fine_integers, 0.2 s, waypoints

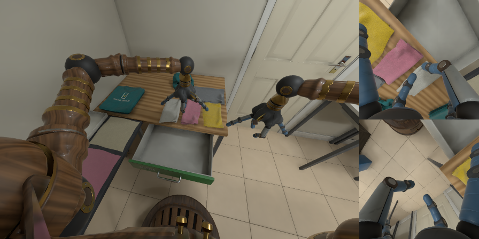R 571 -324 940, 0 0 -100, 100 0 0, 40, tips 0 -30 179, 146 0 157, 0 30 178, -146 0 157. L 678 90 937, 0 0 -100, -100 1 0, 26, tips 0 23 179, 146 0 157, 0 -23 179, -146 0 158. Base. Head 11 49. Camera 112 12 1485, 64 12 -76, 18 -98 0
57100,-32376,94030,-22208,-22165,29,4044,0,-2998,17867,14608,4,15722,-30,3006,17841,-14611,2,15730,67756,8956,93748,-22116,22256,34,2602,0,2262,17908,14573,-9,15739,30,-2301,17875,-14566,-5,15762,0,0,0,1844,8549

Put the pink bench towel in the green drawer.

57287,-32326,93917,-22202,-22166,48,4073,0,-2988,17863,14563,4,15799,-67,3084,17865,-14710,2,15712,68283,8844,93364,-22129,22263,54,2693,0,2413,17907,14529,-10,15796,30,-2403,17873,-14512,-5,15829,-15,0,0,1844,8549
